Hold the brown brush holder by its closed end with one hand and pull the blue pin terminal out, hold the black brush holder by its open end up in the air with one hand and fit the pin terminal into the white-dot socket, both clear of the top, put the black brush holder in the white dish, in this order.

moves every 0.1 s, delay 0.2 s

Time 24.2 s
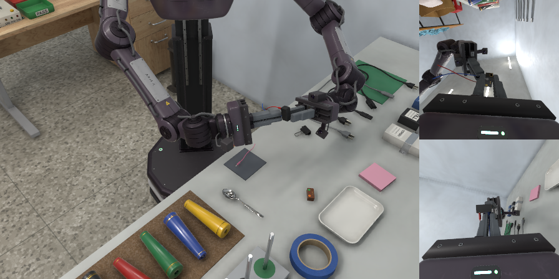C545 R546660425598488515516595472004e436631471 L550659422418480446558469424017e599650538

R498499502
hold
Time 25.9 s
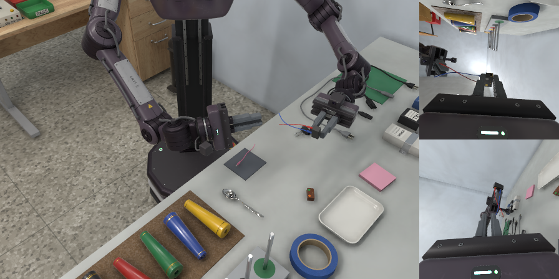C545 R534662423598488515516595472008e427631471 L570668412446510416584502446017e598652547

L515515491519484501500
L515515492519484501500
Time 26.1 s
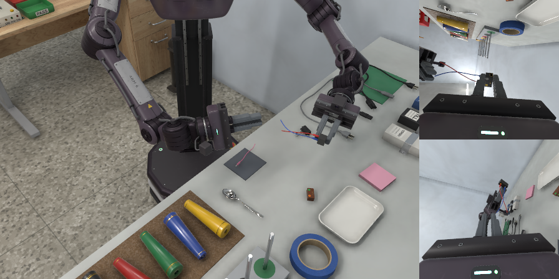C545 R534662423598488515516595472020e427631471 L573671410456522413590510457017e598652547

L515514493519484501500
L515514493519484501500
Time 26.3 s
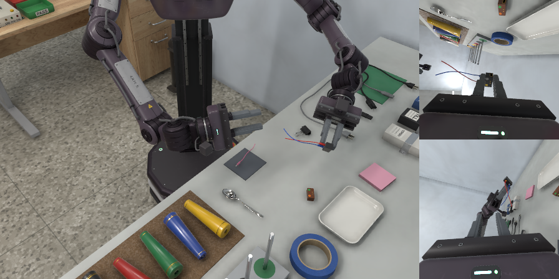C545 R534662423598488515516595472030e427631471 L577675408467535412594517471017e598651544

L516514493519484501500
L515515494520484501500
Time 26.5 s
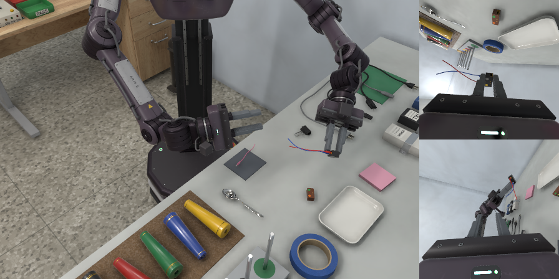C545 R534662423598488515516595472030e427631471 L581678406477547415597521486017e598651540

L515515495520484501500
L514514495519484501500
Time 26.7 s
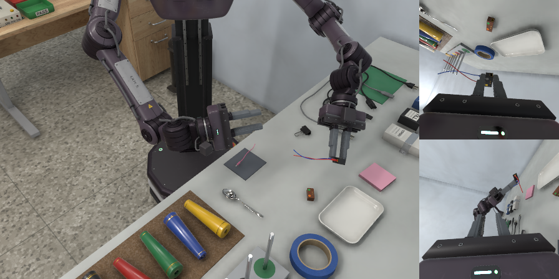C545 R534662423598488515516595472030e427631471 L585682404487559420597523501017e597651533

L514513496519484500500
L514513496520484500500
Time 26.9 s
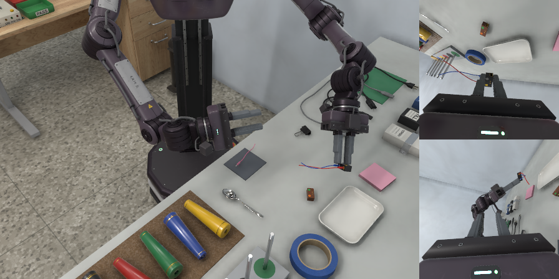C545 R534662423598488515516595472030e427631471 L588685403495570429596523516017e595650525

L514513496519483501500
L513515497519483501500
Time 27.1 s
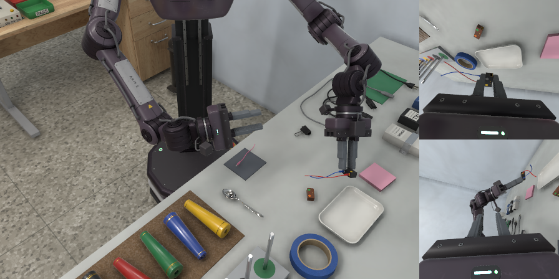C545 R534662423598488515516595472030e427631471 L592689402503580440593520531017e591648516

L512517497519484501500
L511521497518486501500
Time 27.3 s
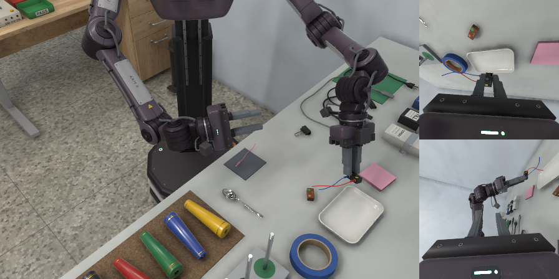C545 R534662423598488515516595472030e427631471 L594691401508586450589516542017e589646511

L510525499515488501500
L505523501509492500500e481486479
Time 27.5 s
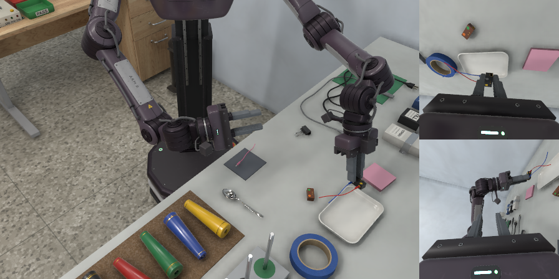C545 R534662423598488515516595472030e427631471 L598696399513594468581509557017e581638497

Re508504501 L501518503e489500493
L500511504
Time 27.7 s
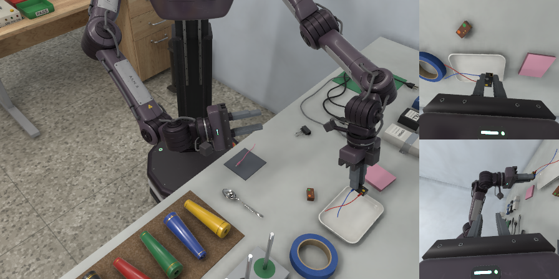C545 R534662423598488515516595472030e427631471 L600702399514597480576503565017e577634492

hold
hold
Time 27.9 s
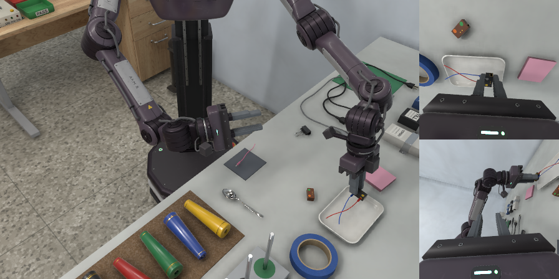C545 R533662423598488515516595472030e428630471 L600706399515597481576501565017e577635492

hold
L498504501
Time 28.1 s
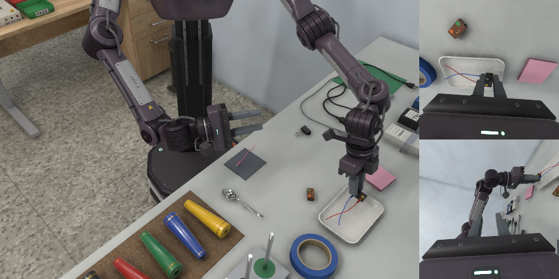C545 R534662423598488515516595472030e428631471 L600707399515597481576502565017e577636492

L498509502
L499510502
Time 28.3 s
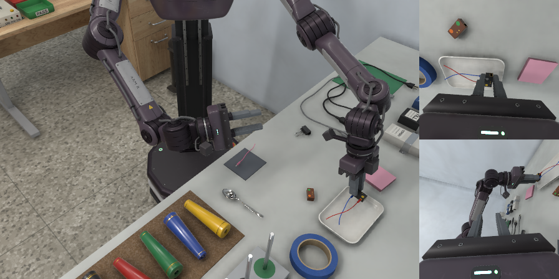C545 R534662423598488515516595472030e428631471 L600707399515597480576502565017e576635492

L499510502
L499509502
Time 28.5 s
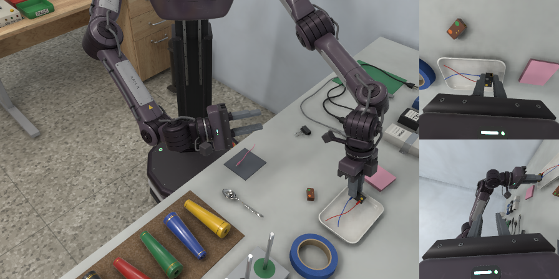C545 R534662423598488515516595472030e428631471 L600710399515597481576502565017e576636492

L498508503500500499513
L498504503
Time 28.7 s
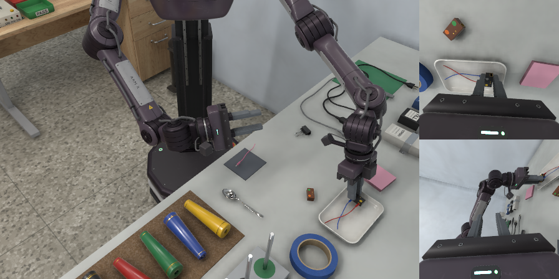C545 R534662423598488515516595472030e428631471 L600712399515597481576502566017e575636491

hold
hold
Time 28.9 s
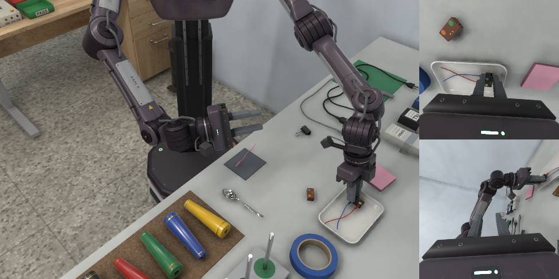C545 R534662423598488515516595472030e428631471 L600714399515597481576501565017e575636491

hold
hold
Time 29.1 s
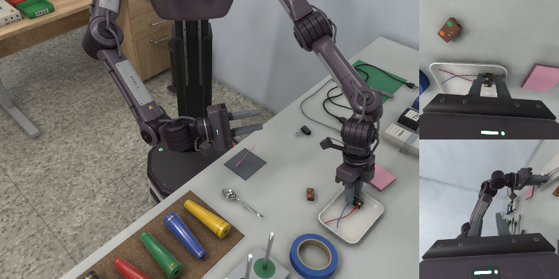C545 R534662423598488515516595472030e428631471 L600715399515597481576501565030e575636491

hold
hold
L498497503
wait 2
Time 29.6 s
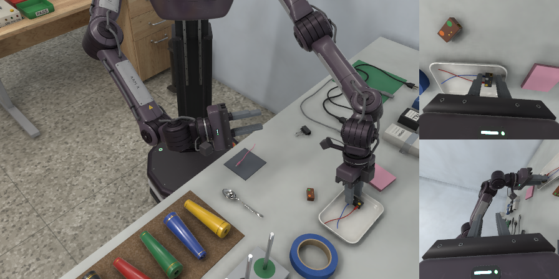C545 R534662423598488515516595472030e428631471 L600715399515597481576501565030e575636491

L498498503
hold
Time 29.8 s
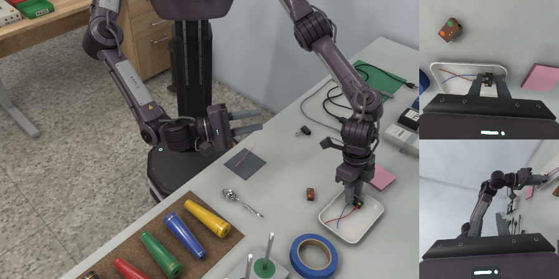C545 R534662423598488515516595472030e428631471 L600714399515597481576501565030e575636491

L498496503
L497488504
L497478505
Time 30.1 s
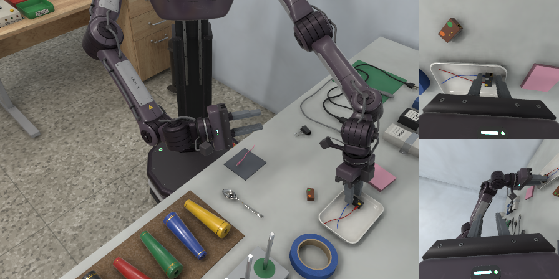C545 R534662423598488515516595472030e428631471 L600714399515597481576501565030e575636491

L496467507
L495458508
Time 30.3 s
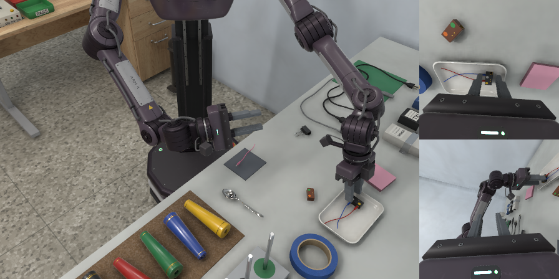C545 R534662423598488515516595472030e428631471 L600710399515597481576501565030e576637493

L494455507
L494458507
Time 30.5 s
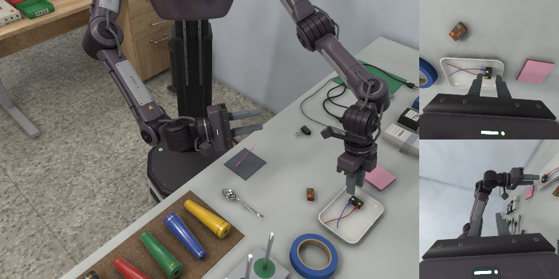C545 R534662423598488515516595472030e428631471 L599701401516597480576501565030e578637494

L495467505
L496478504
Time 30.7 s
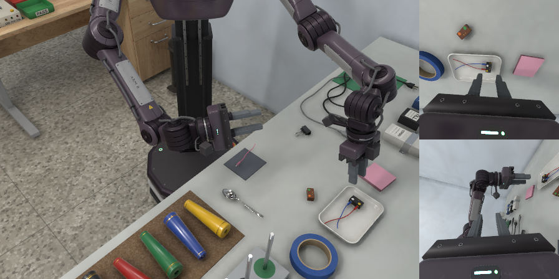C545 R534662423598488515516595472030e428631471 L598692402516597480576501565030e578636494

L497488503
hold
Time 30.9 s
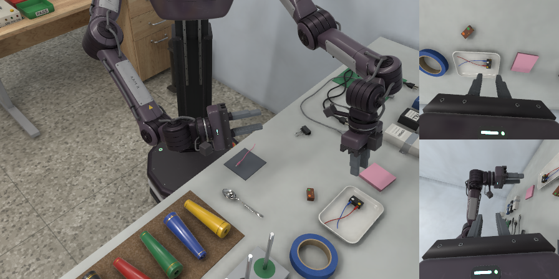C545 R534662423598488515516595472030e428631471 L598687403515597480576501565030e578635493

hold
hold
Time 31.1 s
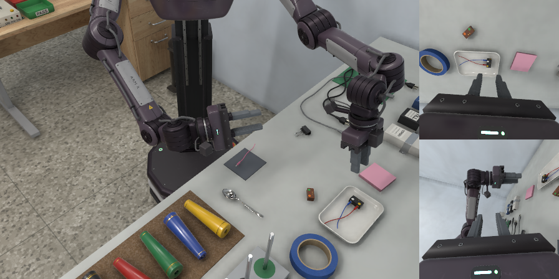C545 R534662423598488515516595472030e428631471 L598686402515597481576501565030e578635492

hold
hold
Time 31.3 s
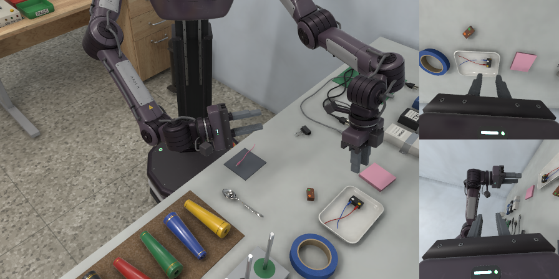C545 R534662423598488515516595472030e428631471 L598686402515597481576501565030e578635492

L498499502
hold
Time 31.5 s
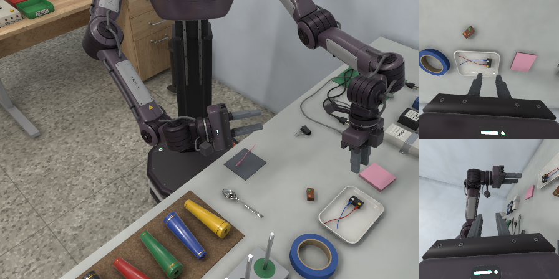C545 R534662423598488515516595472030e428631471 L598686402515597481576501565030e578635492

L498499502
L498499502
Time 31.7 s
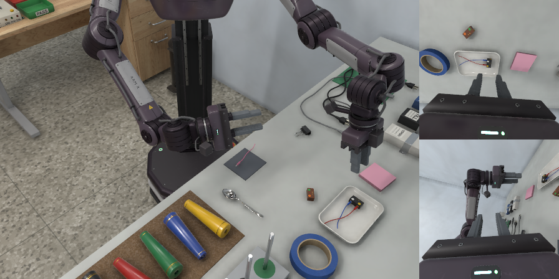C545 R534662423598488515516595472030e428631471 L598686402515597481576501565030e578635492

hold
hold
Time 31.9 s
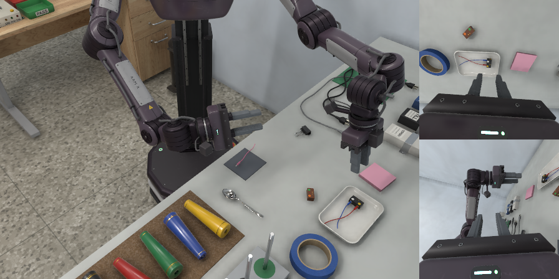C545 R534662423598488515516595472030e428631471 L598686402515597481576501565030e578635492

done
